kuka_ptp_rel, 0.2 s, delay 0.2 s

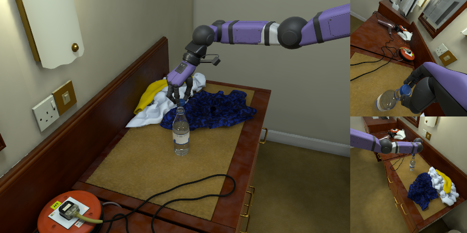R joints 46 58 32 -71 -53 0, 576 -329 248, 0 0 -100, 91 41 0, 24, tips 15 27 122, 24 65 123, 6 67 122, -8 29 64, -17 31 56. Torso joints 360. Base. Camera 798 565 823, -18 -80 -57, -97 24 -3

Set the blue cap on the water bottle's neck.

PTP_REL {A1 -0.03, A2 -0.27, A3 -0.35, A4 0.77, A5 0.22, A6 -0.94}
GRIP(9.1)
